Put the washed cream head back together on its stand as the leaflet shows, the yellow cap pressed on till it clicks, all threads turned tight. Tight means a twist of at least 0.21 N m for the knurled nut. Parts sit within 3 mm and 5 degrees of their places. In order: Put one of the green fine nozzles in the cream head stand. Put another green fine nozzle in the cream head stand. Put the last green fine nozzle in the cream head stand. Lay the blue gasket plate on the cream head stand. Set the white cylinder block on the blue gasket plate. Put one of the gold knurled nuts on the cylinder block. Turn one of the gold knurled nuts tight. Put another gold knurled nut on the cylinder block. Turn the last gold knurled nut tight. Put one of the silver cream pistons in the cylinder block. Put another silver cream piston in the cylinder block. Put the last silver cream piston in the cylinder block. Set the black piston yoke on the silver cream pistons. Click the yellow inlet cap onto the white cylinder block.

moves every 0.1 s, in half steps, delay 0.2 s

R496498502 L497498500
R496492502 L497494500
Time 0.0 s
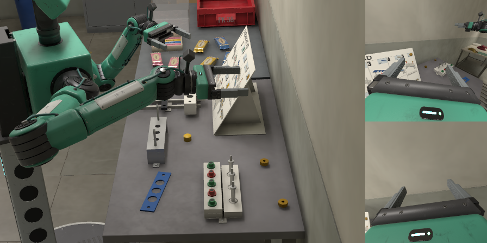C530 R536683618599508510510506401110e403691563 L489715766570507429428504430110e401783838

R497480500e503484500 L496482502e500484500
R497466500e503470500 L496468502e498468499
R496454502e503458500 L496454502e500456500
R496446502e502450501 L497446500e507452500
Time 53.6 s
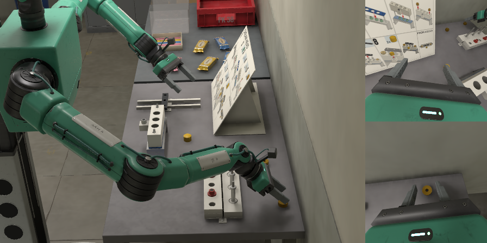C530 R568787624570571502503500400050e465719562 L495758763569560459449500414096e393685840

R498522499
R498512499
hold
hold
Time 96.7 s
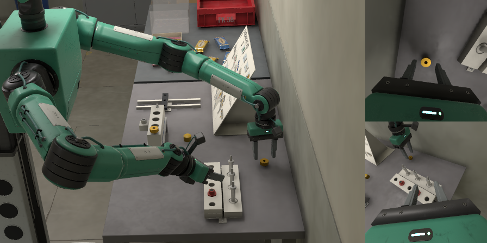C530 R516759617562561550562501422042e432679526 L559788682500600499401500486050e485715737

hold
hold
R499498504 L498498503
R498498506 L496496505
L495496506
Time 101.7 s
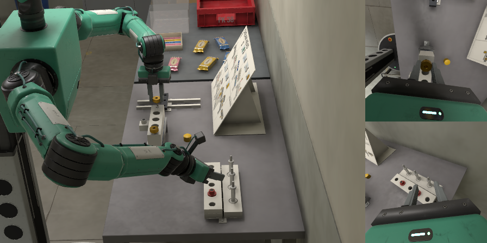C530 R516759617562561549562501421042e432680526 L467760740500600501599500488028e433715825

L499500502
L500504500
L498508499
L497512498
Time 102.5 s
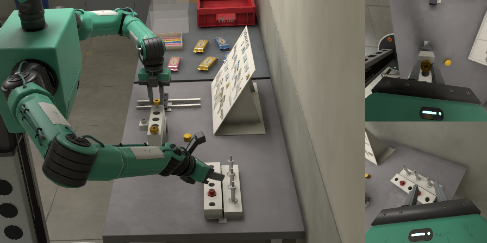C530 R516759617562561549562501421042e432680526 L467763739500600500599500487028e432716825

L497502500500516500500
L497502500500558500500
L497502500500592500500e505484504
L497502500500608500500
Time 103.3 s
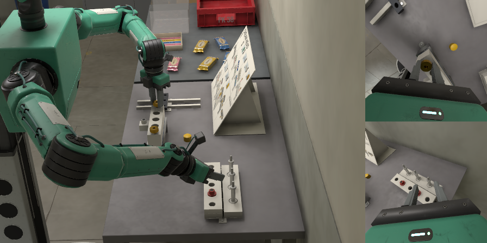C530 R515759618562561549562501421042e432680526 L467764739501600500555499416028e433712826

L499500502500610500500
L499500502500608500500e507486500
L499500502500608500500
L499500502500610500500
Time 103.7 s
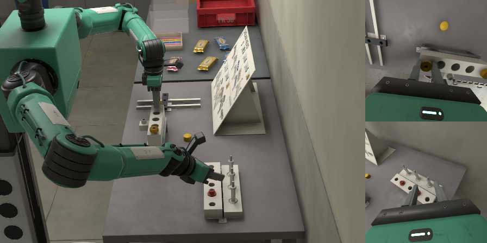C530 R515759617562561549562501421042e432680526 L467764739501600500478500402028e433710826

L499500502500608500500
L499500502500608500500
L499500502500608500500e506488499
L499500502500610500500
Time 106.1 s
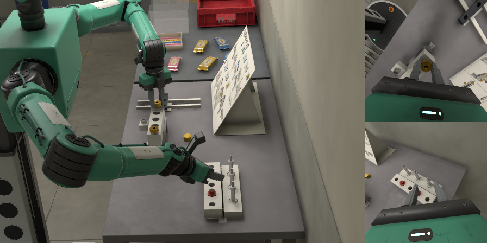C530 R515759617562561549562501421042e432680526 L467765739500600500584500554036e437701827

hold
L497498500500484500500
L497498500500444500500
L497498500500410500500e500502500
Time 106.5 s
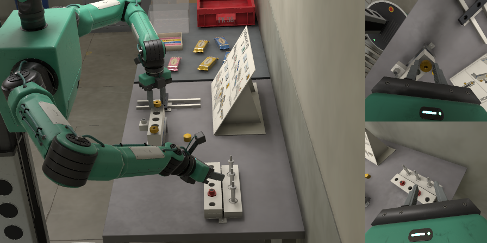C530 R516759618562561549562501421042e432680526 L467765739500600500582500557038e437701827

L499498502501396498500
L500498500501394498500
L498498499498394499500
L497498500498394499500
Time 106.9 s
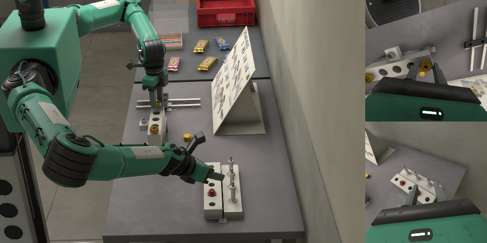C530 R516759618562561549562501421042e432680526 L467765739500600500525500597038e437702827

L497498500500394500500
L497500500500396500500e501504498
L499498502500394500500
L499498502500394500500
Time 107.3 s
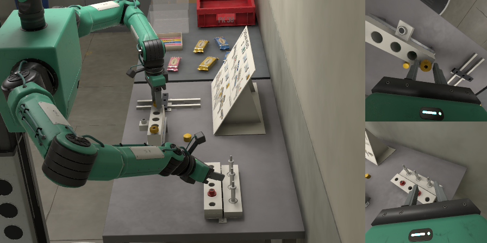C530 R515759618562561549562501421042e432680526 L467765739500600500450500587038e436704827

L497498500500394500500
L497500500500394500500
L498500499501394498500
L498498499501396498500e503504500
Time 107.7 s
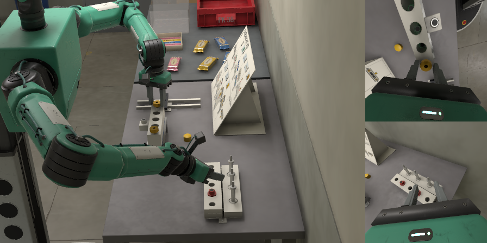C530 R515759617562561549562501421042e432680526 L467765740500600500403500526038e435706827

L498498499500394500500
L499498502500394500500
L497500500500394500500
L497500500501394498500
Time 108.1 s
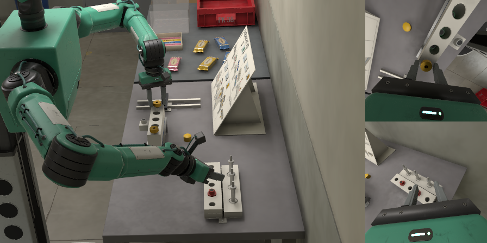C530 R516759617562561549562501421042e432680526 L467764739500600500413500451038e435708826

L497498500501394498500
L497498500498394499500
L499498502498394499500e497506498
L497500500500396500500
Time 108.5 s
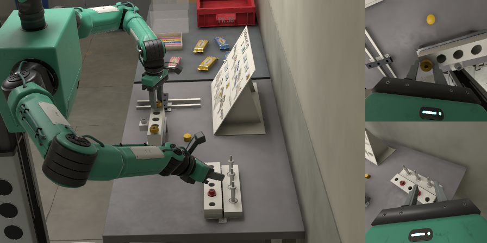C530 R516759617562561549562501421042e432680526 L467764739500600500463500407038e434710826

L498498499500394500500
L498498499500394500500
L497500500500394500500e500508497
L499500502500396500500
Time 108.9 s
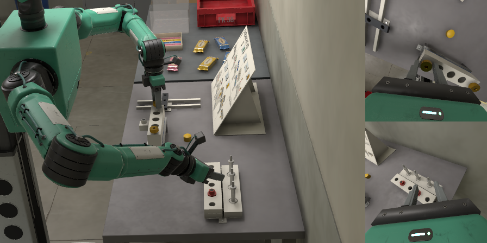C530 R516759617562561549562501421042e432680526 L467764739501600500548499412038e433713826

L499498502500394500500
L497498500500410500500
L497498500500450500500
hold
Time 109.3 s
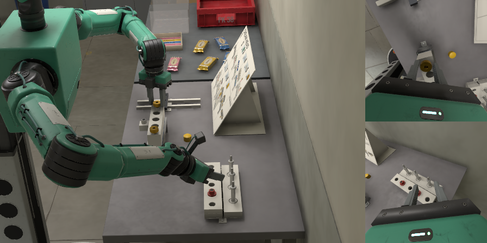C530 R516759618562561549562501421042e432680526 L467764740501600500594499467038e432715826

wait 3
L498500499
hold
L498500499
hold
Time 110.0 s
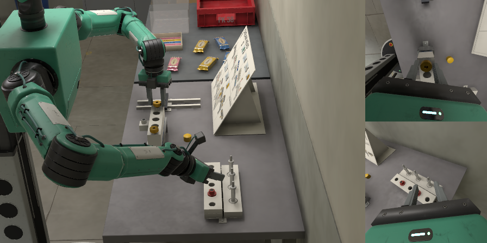C530 R516759618562561549562501421042e432680526 L467765739501600500596499473038e432715826

hold
L497498500500500500484
hold
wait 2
L500498500500502500500
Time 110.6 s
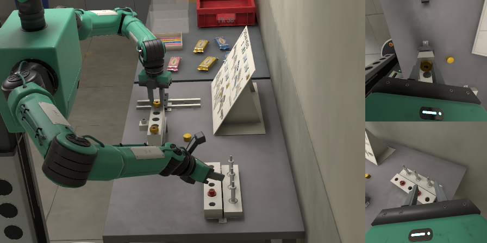C530 R516759617562561549562501421042e432680526 L467765739500600500596499473028e432715825

L500498500500534500490
L500498500500576500500
L500498500500600500500e507486500
L500498500500604500500
L500498500500606500500
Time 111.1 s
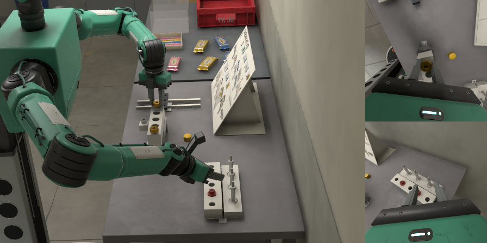C530 R515759618562561549562501421042e432680526 L467765739500600500581500441028e433714826

L500498500500606500500
L500498500500606500500
L500498500500604500500e508484503
L500498500500606500500
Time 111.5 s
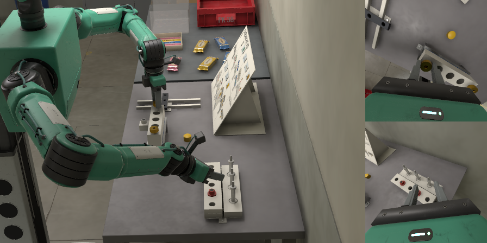C530 R515759618562561549562501421042e432680526 L467765739500600500517500401028e433712826

L500498500500606500500
L500498500500606500500
L500498500498606499500
L500498500498606499500
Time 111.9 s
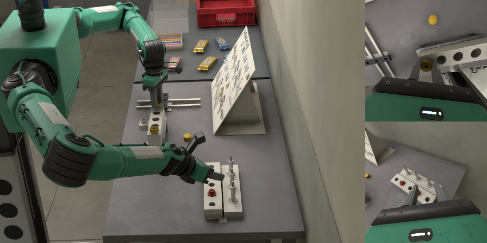C530 R515759618562561549562501421042e432680526 L467765739500600500443500418028e434709826

L498498499500604500500e507486500
L498498499500606500500
L498498499500608500500
L498498499500606500500
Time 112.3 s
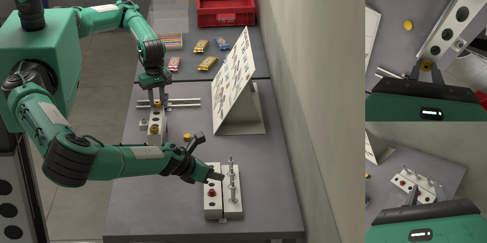C530 R515759618562561549562501421042e432680526 L467765739500600500402500481028e435707826

L498498499500604500500
L498498499500606500500
L498498499500606500500
L498498499500606500500e507484500
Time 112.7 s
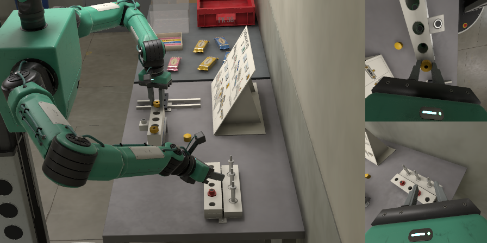C530 R516759618562561549562501421042e432680526 L467765739501600500417501555028e435705827

L498498499500606500500
L498498499500606500500
L498498499500604500500
L498498499500606500500
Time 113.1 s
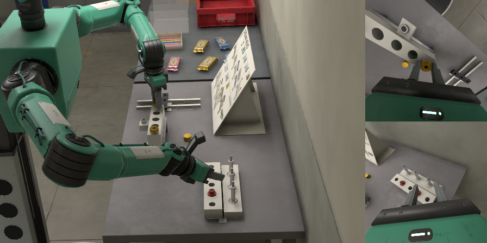C530 R516759618562561549562501421042e432680526 L467765739501600500479500598028e436703827

L498498499500606500500
L498498499500604500500
L498498499500602500500e507490497
L498498499500572500500
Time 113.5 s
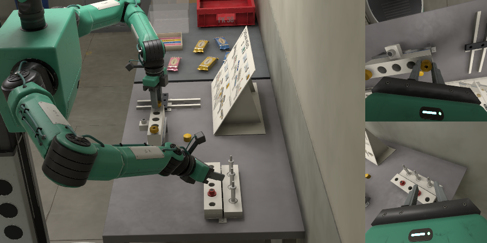C530 R515759618562561549562501421042e432680526 L467765739501600500553500585028e436702827

L498498499500530500500
hold
hold
L498498499500500500510
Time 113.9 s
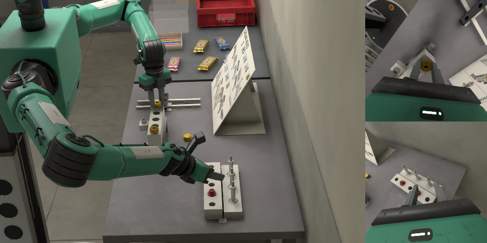C530 R516759618562561549562501421042e432680526 L467765739501600499583500555028e437700827

L498498499500500500509
hold
hold
L499500502500482500500
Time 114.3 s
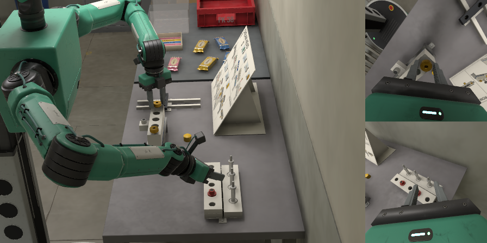C530 R516759617562561549562501421042e432680526 L467765739501600499584500555037e437700827

L499500502500444500500
L497498500500410500500
L497498500500396500500e500504500
L497498500500394500500
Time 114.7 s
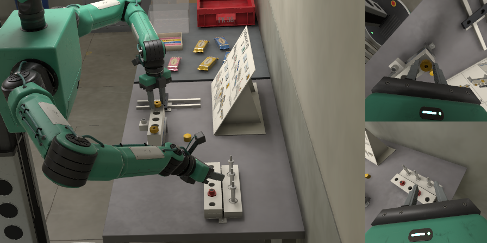C530 R516759617562561549562501421042e432680526 L467765739501600500566500575037e437702827

L499498502500394500500
L497500500500394500500
L497500500500394500500
L497498500500394500500
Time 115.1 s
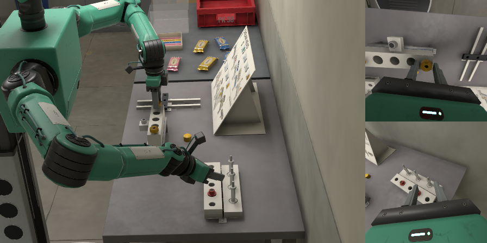C530 R516759617562561549562501421042e432680526 L467765739501600500494500600037e436703827

L497498500500394500500e500508497
L498498499500396500500
L498498499500394500500
L499500502500394500500
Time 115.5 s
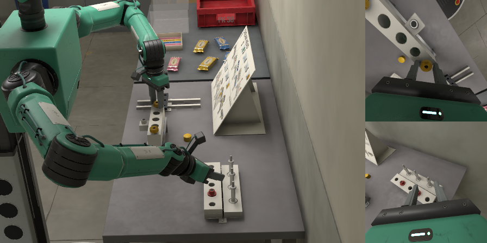C530 R515759618562561549562501421042e432680526 L467765739500600500426500567037e436705827

L499500502501394498500e500504500
L497498500501396498500
L498498499500394500500
L497500500498394499500
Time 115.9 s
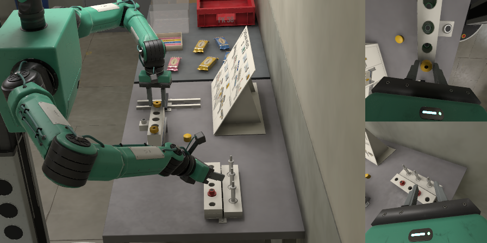C530 R515759618562561549562501421042e432680526 L467765739500600500400500495037e435707826

L499498502500392500500
L499498502500394500500
L498498499500394500500e501508498
L497500500501396498500
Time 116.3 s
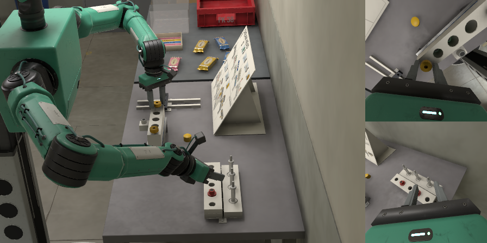C530 R515759618562561549562501421042e432680526 L467765739500600500432500426037e434710826

L497498500501394498500
L497498500500394500500
L497500500500394500500
L499500502500396500500e498506499
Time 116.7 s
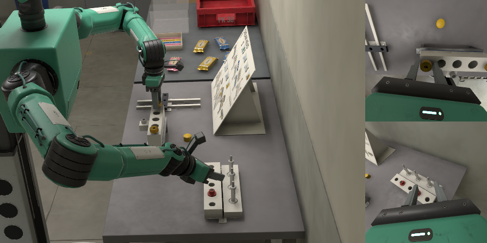C530 R516759617562561549562501421042e432680526 L467765739501600500494500400037e434711826

L497498500500396500500
L498498499500394500500
L498500499500394500500
L499500502500410500500
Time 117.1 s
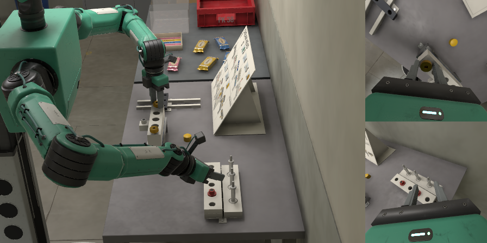C530 R516759618562561549562501421042e432680526 L467765739500600500572500431037e433714826

L497498500500450500500
hold
hold
L500500500500500500500
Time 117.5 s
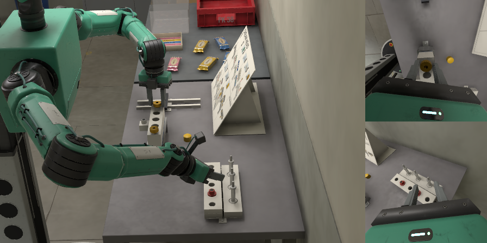C530 R515759618562561549562501421042e432680526 L467765739500600500597500475037e432716825

L499500502500500500484
L497498500
L497498500
hold
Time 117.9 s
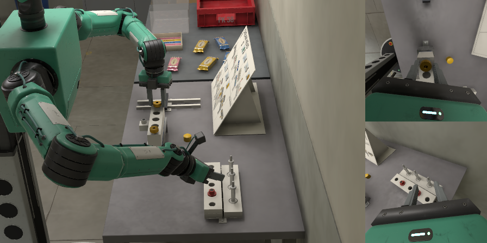C530 R516759618562561549562501421042e432680526 L467765739500600500597500475037e432716825

hold
hold
hold
hold
L500498500501516498500
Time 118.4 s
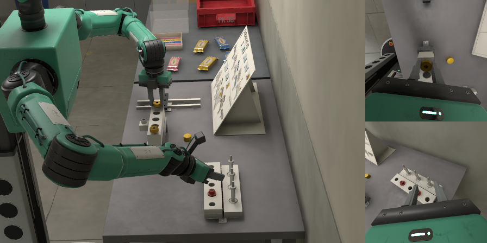C530 R515759617562561549562501421042e432680526 L467765739500600500597500475028e432716825

L500498500501556498490
L500498500500590500500e506484505
L500498500500604500500
L500498500500606500500
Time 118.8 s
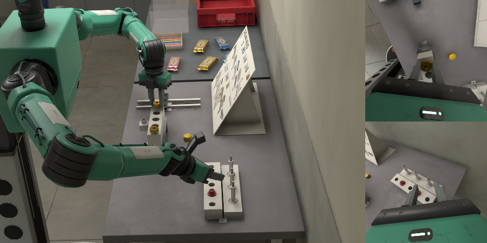C530 R515759618562561549562501421042e432680526 L467765739500600500582500443028e433714825

L500498500500606500500
L500498500500606500500
L500498500500606500500
L500498500500608500500e506484502
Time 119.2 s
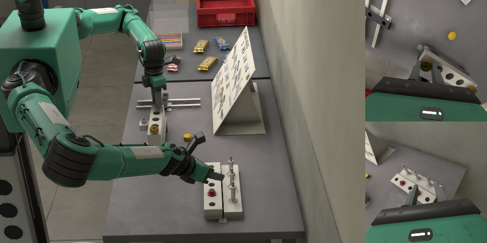C530 R515759618562561549562501421042e432680526 L467765739500600500528500404028e433712826

L500498500500606500500
L500498500500606500500
L500498500500606500500
L500498500500608500500
